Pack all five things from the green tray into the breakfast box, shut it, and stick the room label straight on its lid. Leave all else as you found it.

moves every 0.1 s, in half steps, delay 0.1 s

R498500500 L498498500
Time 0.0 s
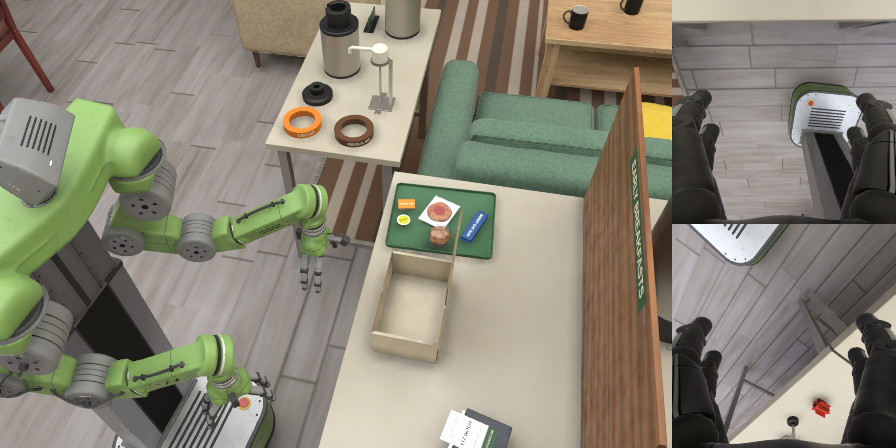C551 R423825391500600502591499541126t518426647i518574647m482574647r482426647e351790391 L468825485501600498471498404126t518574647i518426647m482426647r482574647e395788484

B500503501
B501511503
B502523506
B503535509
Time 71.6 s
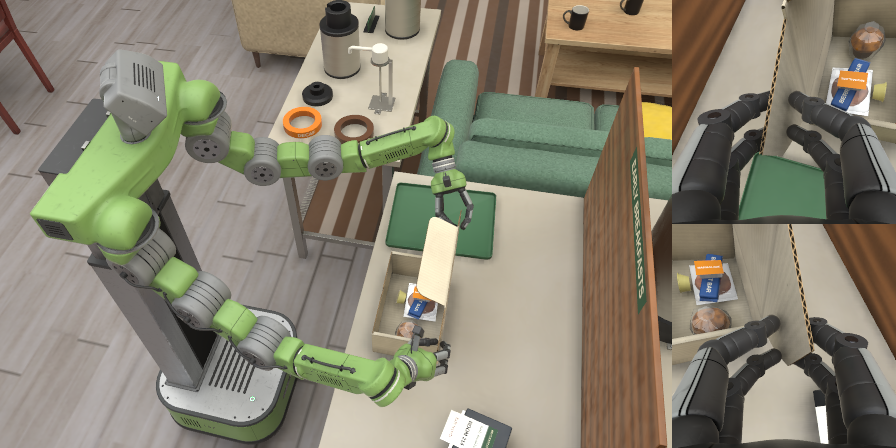C551 R538821417554562557582475449003t519490647i518510647m482510647r482490647e438802417 L561816507520566427404527498005t519510647i518489647m482489647r482510647e473789550

Rt500503498i500494497m500494497r500506497 Lt500499500i500502499m500501500r500498499
Rt500508495i500484492m500484492r500514492 Lt500494497i500511495m500510496r500489495
R496500501500502500500t500514491i500475486m500476486r500522487 L496498499500498502500t500488493i500520489m500519490r500480489
R486498507501516502500t500516491i500474485m500475485r500525486 L486498499499484506500t500483491i500525486m500524486r500474485
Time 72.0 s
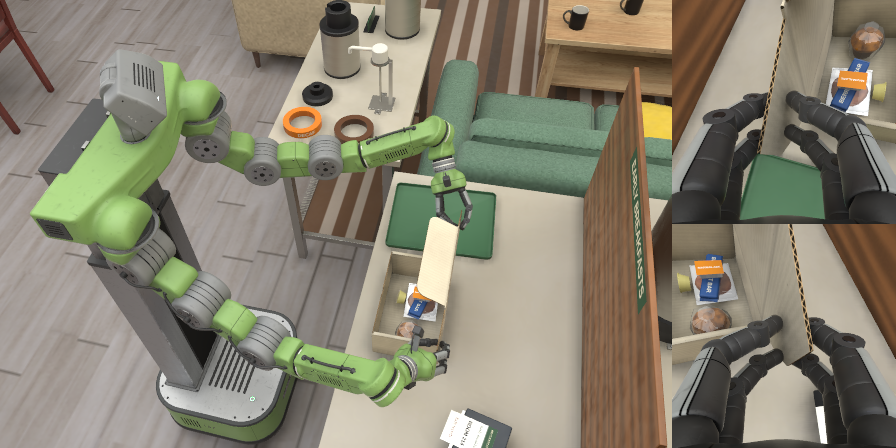C551 R538821417554562557582475449000t519493646i518508647m482507647r482492646e438802417 L561816507520566427404527498000t519508647i518492647m482491647r482508647e473789550

R474498512504532507500t500515492i500475486r500524487 L475496500500468510500
R462498522506548510500i500476487m500476486 L463496499499452512500t500485492r500476486
R458498529508556510500 L460494495499444514500r500477487
R461498536512560511500 L457496490496440516500
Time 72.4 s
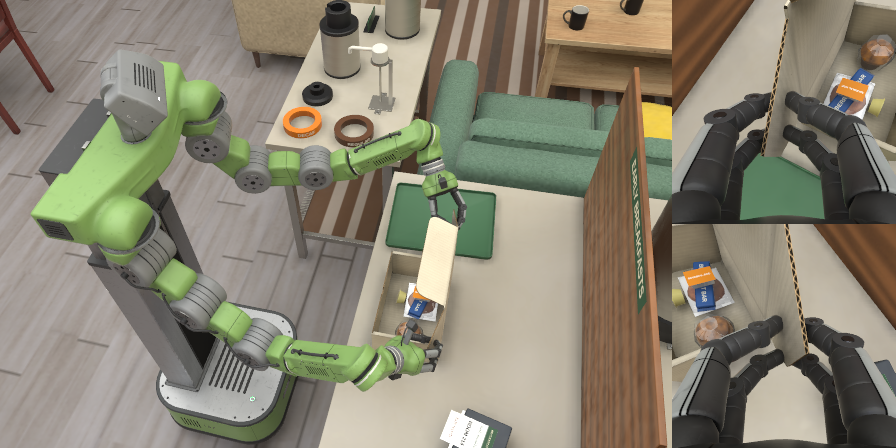C551 R533821419563564544568481430000t519493645i518507646m482507646r482493646e432812422 L557816507532567434405519474000t518507646i518493646m482492646r482506646e465797548

R468498540514560511500 L461496484494440517500
R475498543514560510500 L464500479492440517500
R479498546515560508500 L467498474490440514500
R484500550513560505500 L471498468489440512500
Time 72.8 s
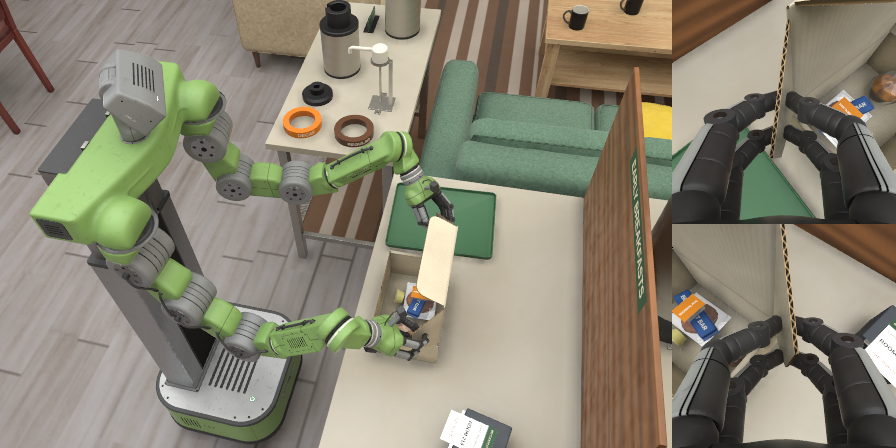C551 R527821426572566521534492406000t519493645i518506646m482507646r482493646e424824433 L550816504550570449423508436000t518507646i518493646m482492645r482506646e452806543

R490500549512560503500 L473498467492440508500
R497500549508560500500 L477498466495438505500
R501500548504560499500e498504534 L480500464496438501500e471518456
R500506543500556492500e492510558 L479504466493442494500
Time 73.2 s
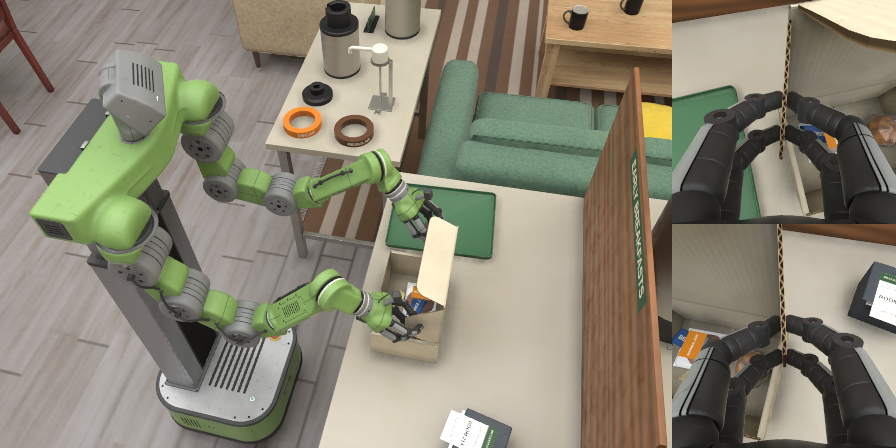C551 R525821436574566491487501401000t519493646i518506646m482506646r482493646e420828447 L545816498565571473462500408000t518507646i518494646m482493645r482506646e441811534

R495514538498548483500e478522550 L475510474494452484500i500522488m500521489
R481526528493528468500 L466522488491472469500
R472538516490510456500 L458532502488492456500
R465546508485498451500i500478488m500478488 L455540510487502450500
